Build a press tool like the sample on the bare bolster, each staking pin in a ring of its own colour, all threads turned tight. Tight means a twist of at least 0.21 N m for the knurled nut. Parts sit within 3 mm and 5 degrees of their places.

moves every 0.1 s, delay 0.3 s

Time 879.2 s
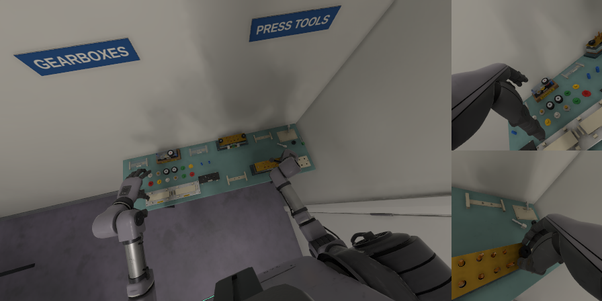C569 R587712315500600499543501590029t514525624i522568625m505569625r488542561l473538556e593648215 L417675275501597523510523403096t515512623i526395624m505394625r484394622l460398603e448649168

R501499500500446502500
R501500500500448501500
R501499500500447501500
R501499501499445502500t500502500m500498500
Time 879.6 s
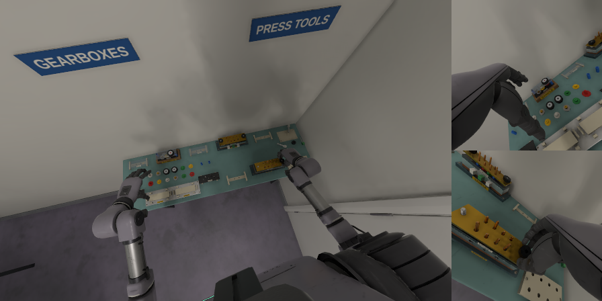C569 R587712315501600499465501594030t515524624i522569625m505570625r489540566l473537559e614639218 L417675275501597523510523403096t515512623i526395624m505394625r484394622l460398603e448649168

R500498501499444502500t500504500i500497500m500496500
R499498501499449502500m500496500
R498498500499468502500t500503500m500497500
R499499500498495501500t500499500i500501500m500499500
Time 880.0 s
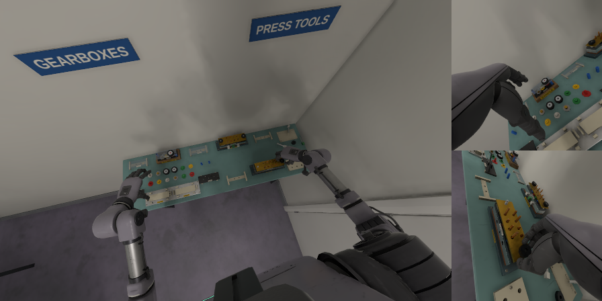C569 R588712315502600500411501545030t515525624i522569625m505569625r489540566l473538559e623632233 L418675275501597523510523403096t515512623i526395624m505394625r484394622l460398603e448649168

R501500499499526500500t500508498i500498500m500497499r500500499l500500499
R500501499499547499500t501516496i500494499m500494498r500500497l500500497
R500501498499555500500t502519495i499492498m500492497
R498500499500552501500t503516495r500500497l500500498
